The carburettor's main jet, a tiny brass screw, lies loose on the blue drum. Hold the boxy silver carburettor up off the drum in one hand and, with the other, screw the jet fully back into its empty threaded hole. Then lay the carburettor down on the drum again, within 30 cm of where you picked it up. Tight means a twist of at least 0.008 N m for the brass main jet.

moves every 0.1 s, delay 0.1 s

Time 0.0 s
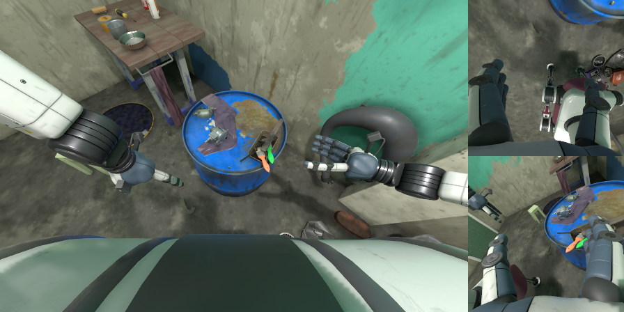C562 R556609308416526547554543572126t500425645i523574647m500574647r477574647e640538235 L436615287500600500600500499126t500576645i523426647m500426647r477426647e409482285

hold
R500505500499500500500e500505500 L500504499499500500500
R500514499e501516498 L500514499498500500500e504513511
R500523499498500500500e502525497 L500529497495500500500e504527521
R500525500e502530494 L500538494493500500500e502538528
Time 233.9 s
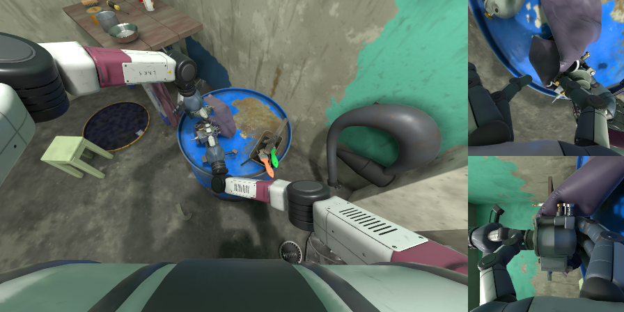C562 R468642353472485595497599514079t500453645i523550646m500550646r477550646e540602269 L456633364500600503582502443044t500532645i523397629m500469646r477400631e414542302

L502506501500517502500
Rt500526496m500479499 L502506501500517502500
L503505500500518502500
Rr500478500 L503505500500518502500t500504501
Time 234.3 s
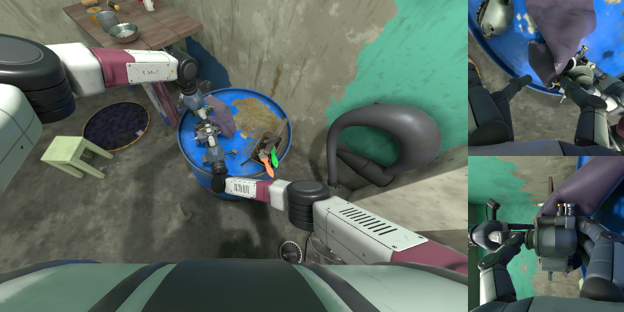C562 R468642353472485595497599515079t500454645i523551646m500551646r477551646e540602269 L457633365500600503566503425044t500532645i523397629m500469646r477400631e417543303

L502506500500516502500
L501506500501510502500
Rm500478499
Rr500478499
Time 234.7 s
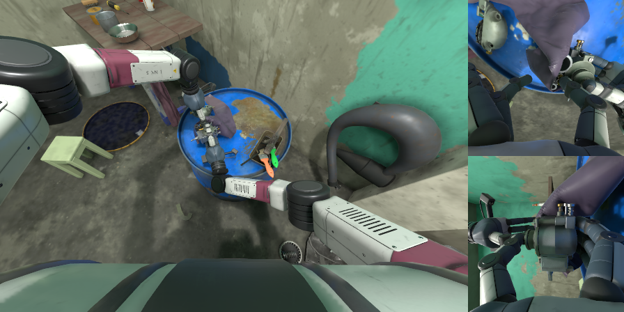C562 R468642353472485595497599515079t500454645i523551646m500551646r477551646e540602269 L458633366499600503551503414045t500532645i523397629m500469646r477400631e418544303

hold
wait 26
L500501499500500500500
L500501499500500501500
L500501499t500504501
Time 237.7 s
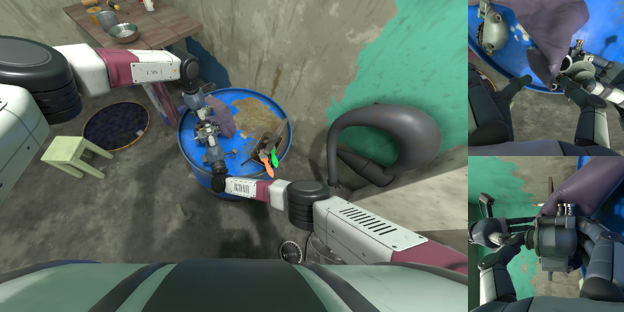C562 R468642353472485595497599515079t500454645i523551646m500551646r477551646e540602269 L458632366500600503551502414045t500532645i523397629m500469646r477400631e418544303

L500500499501501501500
L501497500
L501493501t500502500
L502491502
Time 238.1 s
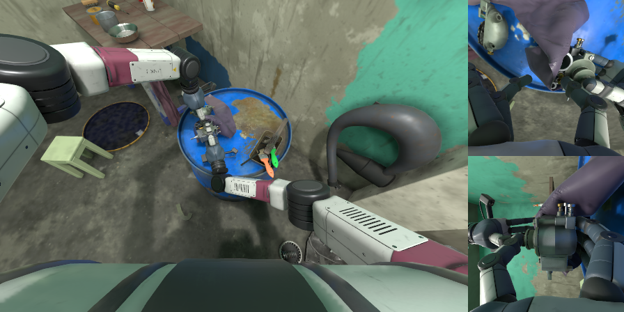C562 R468641354472484595496599515079t500454645i523551646m500551646r477550646e540602269 L458632366499600503550503414047t500534645i523397629m500469646r477400631e418543303

Rm500479499r500480499 L501491502t500500499
Rm500480499 L501491501t500498499
L500491501t500497500
L500494501
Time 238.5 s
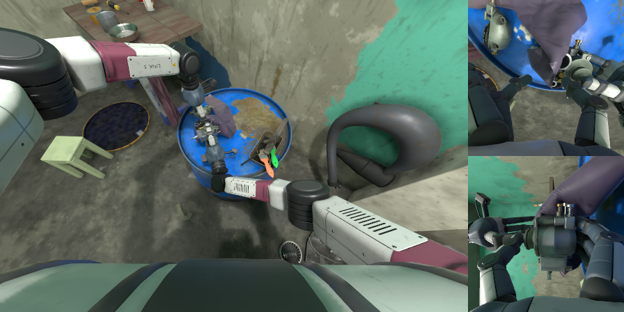C562 R468641353472484595496599515079t500453645i523550646m500550646r477550646e540602269 L459628366499600504550504414047t500534645i523397629m500469646r477400631e417541303

hold
Rt500527496
hold
hold
hold
hold
hold
hold
hold
hold
hold
hold
hold
hold
hold
hold
hold
hold
hold
hold
hold
hold
hold
hold
hold
hold
hold
hold
hold
hold
hold
hold
hold
hold
hold
hold
hold
hold
hold
hold
hold
hold
hold
hold
Ri500480499
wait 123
L496487501
L492475501500499500500
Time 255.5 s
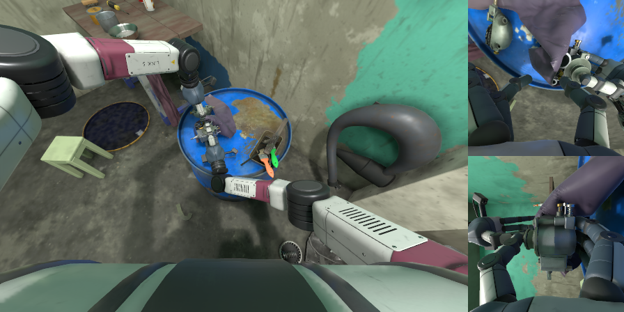C562 R468642353472484595496599515079t500453645i523551646m500550646r477550646e540602269 L458627367498600503550504414045t500532645i523397629m500469646r477400631e417539303

L488473497501493499500
L485480493502487498500
L484489491502484497500
L486495490502483497500
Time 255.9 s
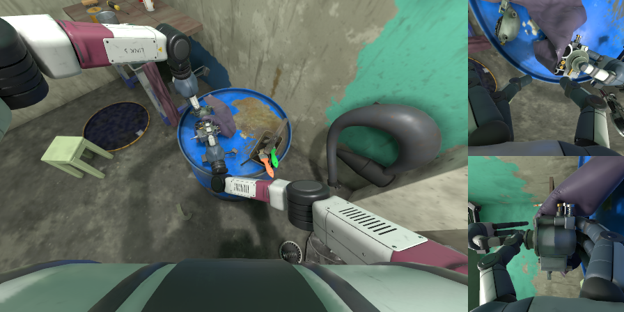C562 R468642353472484595496599515079t500453645i523551646m500550646r477550646e540602269 L453617365500600506561505421045t500532645i523397629m500469646r477400631e407533301

L487497490502482497500
L487497489502482497500
R501497500497499497500 L487497489502483497500
R503496500494497492500 L487498489502483497500
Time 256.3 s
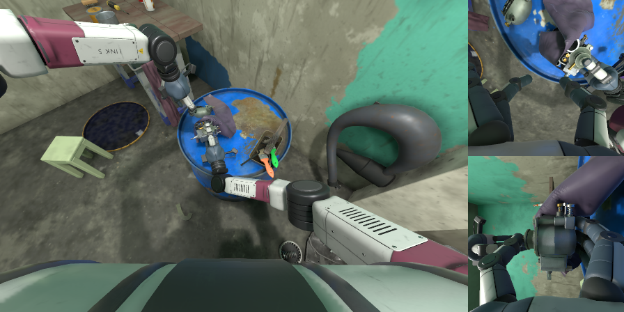C562 R468642353472485595496599515079t500453645i523551646m500550646r477550646e542602270 L447615361502600510580504440045t500532645i523397629m500469646r477400631e398530297

R506495501492496489500 L487498489502483496500
R505494501490495488500 L486497489502482496500
R505493500490495487500 L486497489502482497500
R505492500490495487500 L487498489502483497500
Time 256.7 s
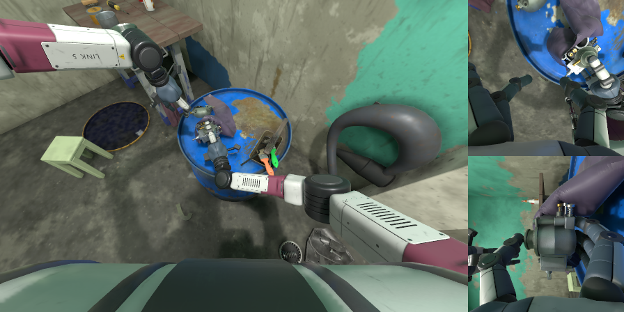C562 R470640354466503594512599501079t500453645i523551646m500550646r477550646e557599274 L442614356505599514593501463045t500532645i523397629m500469646r477400631e389527292

R504493501490495487500 L488498490502483497500
R504493502490494487500 L487497489502482497500
R503493502490494486500 L487497489502482497500
R503493502490495486500r500481499 L487497489502483497500
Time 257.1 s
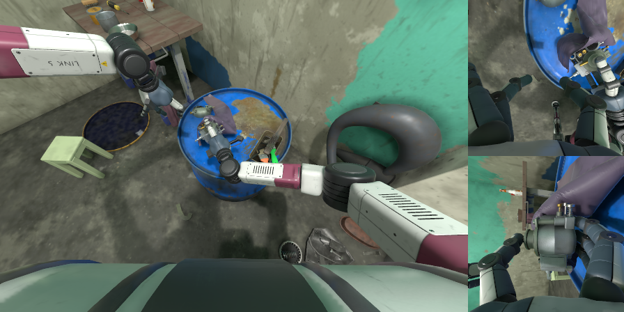C562 R472638354461525589532594488079t500453645i523551646m500550646r477550646e565592281 L436614352505598518599497489045t500532645i523397629m500469646r477400631e382526287

R502494502489495487500 L487497489502483497500
R503494502489495487500 L487498489502482497500
R501493503490495487500 L487498489502482497500
R501494503489495486500 L487498489502483497500
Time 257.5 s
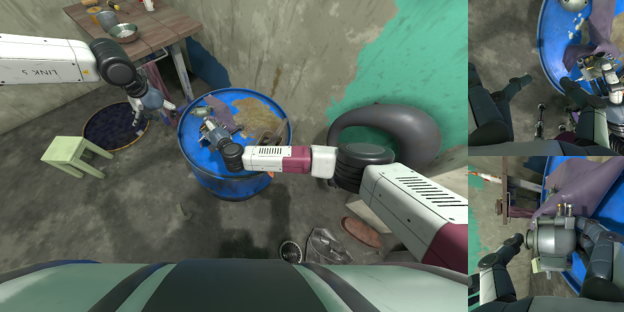C562 R473637354462546580552582477079t500453645i523551646m500550646r477550646e567581289 L430613347504597523599492515045t500532645i523397629m500469646r477400631e376525281

R500494503489495486500 L487497490502483497500
R500494504489495487500 L488497490502483497500
R501495504489495487500 L488498489502482497500
R500495504489495486500 L487498489502482497500
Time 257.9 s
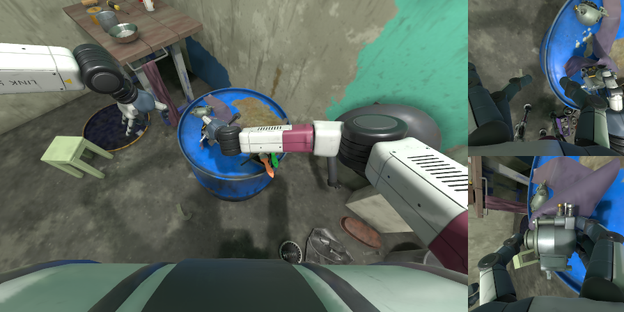C562 R473635356468565568569566470079t500453645i523550646m500550646r477550646e564568297 L425612343502596527591487539045t500532645i523397629m500469646r477400631e370525275

R499495503489495486500 L487497489502483497500
R499495504489495486500e481478508 L487497489502483497500
R499496504489495487500 L487498489502482497500
R498496504489495487500 L487498490502482497500
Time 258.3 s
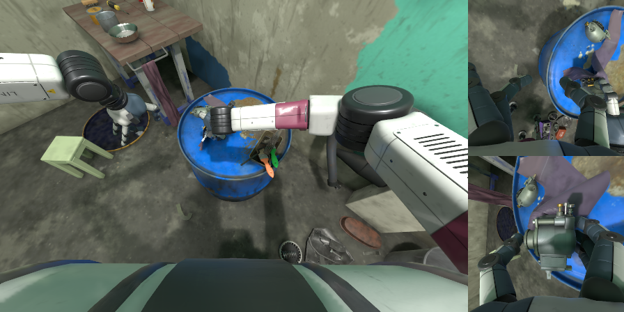C562 R473634357478581554583545467079t500453645i523550646m500550646r477550646e555558301 L419611338499595530577481561045t500532645i523397629m500469646r477400631e365525269

R498496505489495486500 L487498490502483497500
R498497504490495487500 L488498489502483497500
R498503504492496489500 L489498490502485498500
R500511505493497492500t500528496 L491498493502487498500
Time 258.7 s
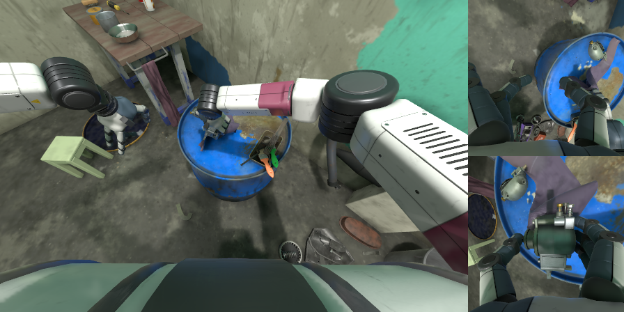C562 R473634359491591540592523468079t500453645i523550646m500550646r477549646e543555301 L414610334495594533558476578045t500532645i523397629m500469646r477400631e362526264

R501517505496499495500 L494498496501491499500
R502520504 L497499497500495499500
R503521503500500499500m500481499
R503520503
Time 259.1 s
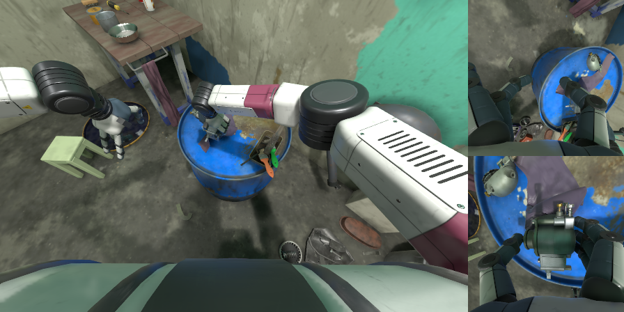C562 R473642361496594535594516468079t500452645i523550647m500549646r477549646e536560298 L411609332493594533548474584045t500532645i523397629m500469646r477400631e360527262

R503518504
R502515503r500482499
R501509501
hold
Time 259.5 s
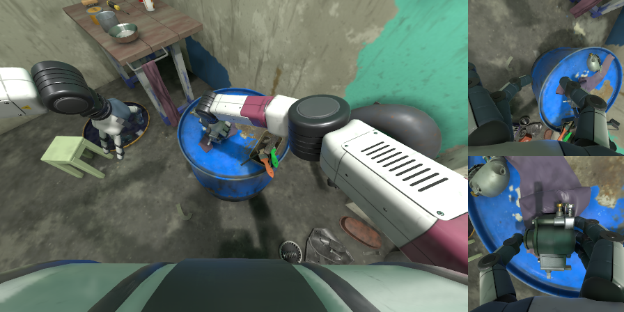C562 R474650362496594535594515468079t500452645i523550647m500549646r477549646e533564296 L411609332493594533548474584045t500532645i523397629m500469646r477400631e360527262

hold
hold
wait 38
R500500500
R500502500
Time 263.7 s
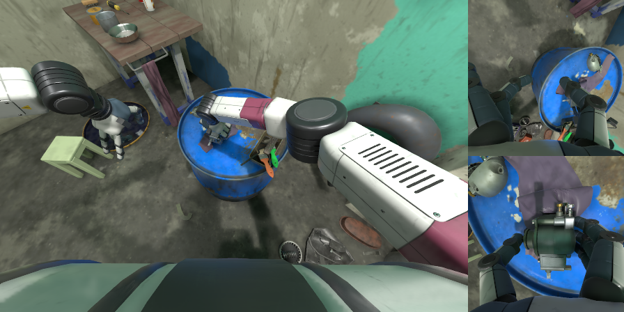C562 R474650362496594535594516468079t500452645i523550647m500549646r477549646e533564296 L411609332493594533548474584045t500532645i523397629m500469646r477400631e360527262

R500504499
R500504499
R499503500
R499502500
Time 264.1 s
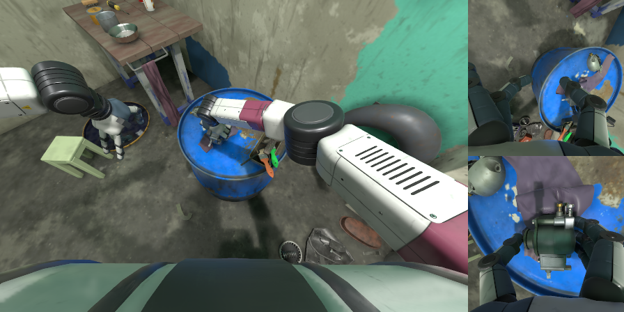C562 R474653362496594535594516468079t500452645i523550647m500549646r477549646e532566295 L411609332493594533548474584045t500532645i523397629m500469646r477400631e360527262

R500501500
R501502500
Ri500481498
R500503499
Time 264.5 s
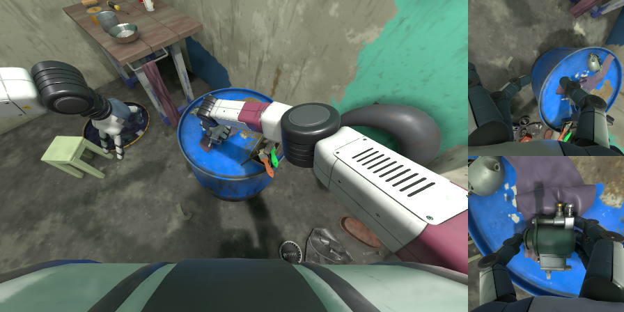C562 R474654363496594535594516469079t500452645i523549647m500549646r477549646e531566294 L411609332493594533548474584045t500532645i523397629m500469646r477400631e360527262

R500504499r500483499
R500504499i500483498
R500504499i500483498
R500500500i500484499m500483500
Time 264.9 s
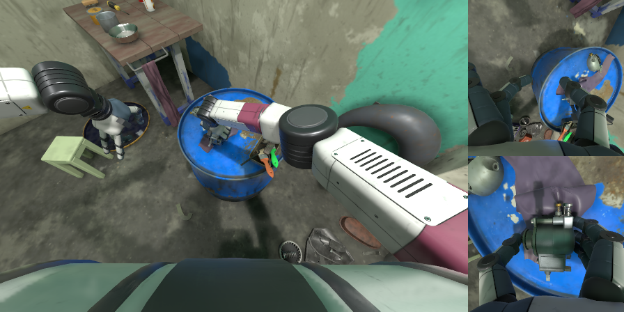C562 R474654363497594535594515468079t500451645i523548646m500548646r477548646e530567294 L411610332493594533548474584045t500532645i523397629m500469646r477400631e360527262

L500500500
hold
hold
Rm500483499
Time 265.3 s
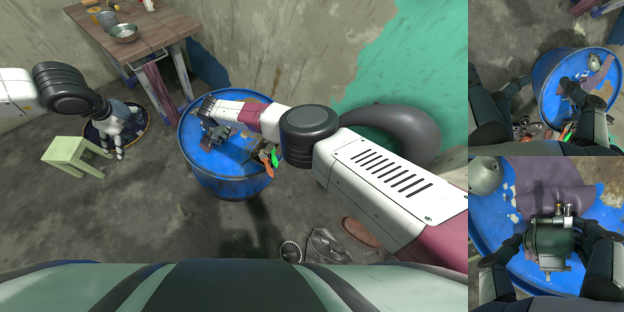C562 R474654363497594535594515468079t500451645i523548646m500548647r477548646e530567294 L411610332493594533548474584045t500532645i523397629m500469646r477400631e360527262

hold
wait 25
R500501499t500520499i500489500m500489500r500490500
Rt500505500i500497500m500497500r500498500
Rt500499500i500501500m500501500r500501500
